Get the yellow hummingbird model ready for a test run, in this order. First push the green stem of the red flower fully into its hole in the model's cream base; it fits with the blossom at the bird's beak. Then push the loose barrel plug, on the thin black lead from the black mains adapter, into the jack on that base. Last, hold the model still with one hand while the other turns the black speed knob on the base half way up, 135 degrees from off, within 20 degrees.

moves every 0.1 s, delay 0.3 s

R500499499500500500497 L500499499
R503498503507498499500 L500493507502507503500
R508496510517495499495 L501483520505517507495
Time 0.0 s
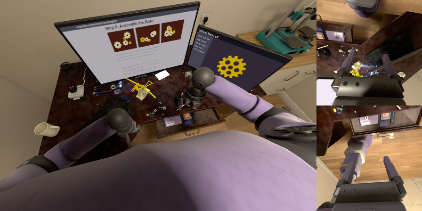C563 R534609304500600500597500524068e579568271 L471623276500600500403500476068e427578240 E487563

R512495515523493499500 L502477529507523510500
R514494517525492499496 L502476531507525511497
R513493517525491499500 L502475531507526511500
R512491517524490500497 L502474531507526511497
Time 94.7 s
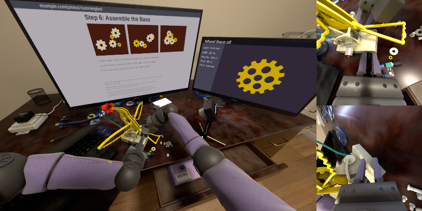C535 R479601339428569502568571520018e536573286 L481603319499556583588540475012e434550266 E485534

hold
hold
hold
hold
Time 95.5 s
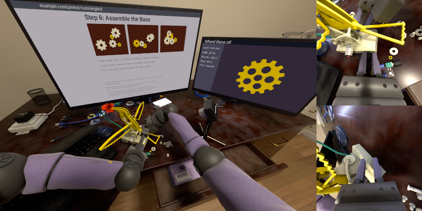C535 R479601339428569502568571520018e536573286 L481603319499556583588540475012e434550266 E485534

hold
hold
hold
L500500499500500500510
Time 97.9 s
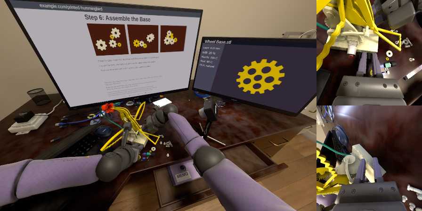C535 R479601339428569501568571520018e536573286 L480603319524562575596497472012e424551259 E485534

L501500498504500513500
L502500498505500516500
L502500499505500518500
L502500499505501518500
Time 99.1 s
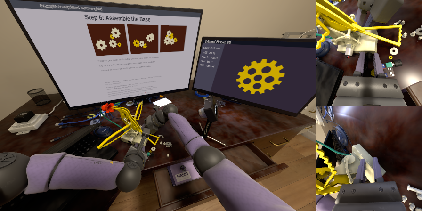C535 R479601339428569501568571520018e536573286 L481603319497555584587543475018e435551266 E485534

L499498499496500488500
L499498499495500483500
L499499499494500482500
L499500499494500482500
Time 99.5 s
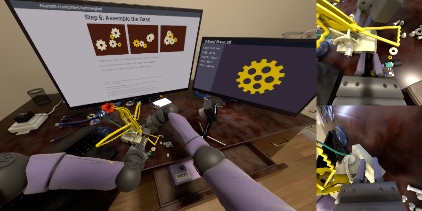C535 R478601339428569501568571520018e536573286 L481603319501557582589537474018e432550265 E485534

L499500500495500482500
L499500500496500486500
L499500499497500491500
hold
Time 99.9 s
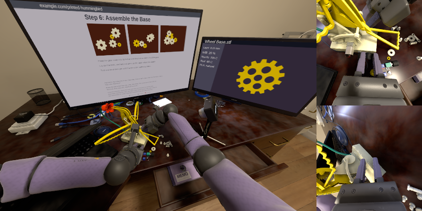C535 R479601339428569501568571520018e536573286 L481603319517561577596509472018e425551260 E485534

L500499499500500499500
L501499499500500500482
hold
hold
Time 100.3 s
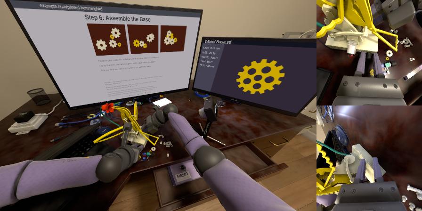C535 R479601339428569501568571520018e536573286 L480603319524562575596497472018e424552259 E485534

hold
hold
L500500499502500505500
L501500499504500513500
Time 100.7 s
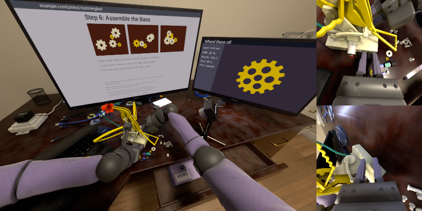C535 R479601339428569501568571520018e536573286 L480603319524562575596497472013e424552259 E485534

L501500499505500517500
L501500499506500518500
L502500499506501518500
L502500499505501517500
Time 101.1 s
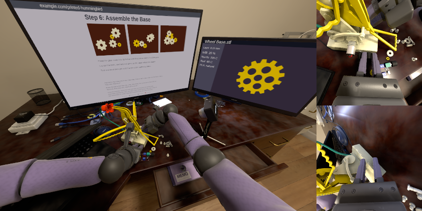C535 R479601339428569502568571520018e536573286 L480603319516561578596511472012e427551262 E485534

L502500499504501513500
L501500499503500509510
L501500499501500505506
hold
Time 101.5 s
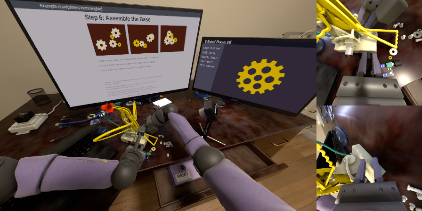C535 R479601339428569502568571520018e536573286 L481603319500556583589537474012e433551266 E485534

hold
hold
L500499499499500494500
L499498499496500487500
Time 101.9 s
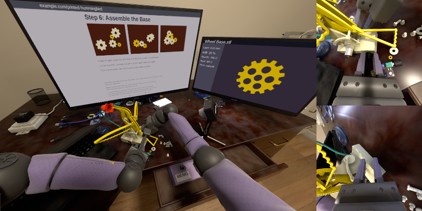C535 R479601339428569502568571520018e536573286 L481603319496555583587543475018e435551266 E485534

L498498499494500483500e484496491
L499499499495500482500
L500500499495500482500
L499500499494501482500
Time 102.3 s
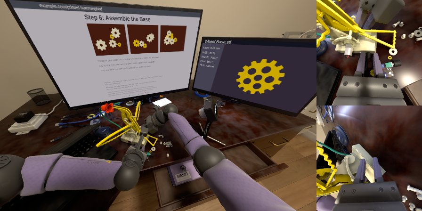C535 R479601339428569502568571520018e536573286 L481603319504558581591531474018e430550264 E485534

L499499500496501486500
L499499500498500491500
hold
L500500499499500499500
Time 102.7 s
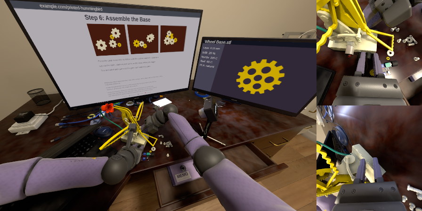C535 R479601339428569502568571520018e536573286 L480603319521561576596503472018e425551259 E485534

L500500499500500500482
L500500499500500500500
hold
hold
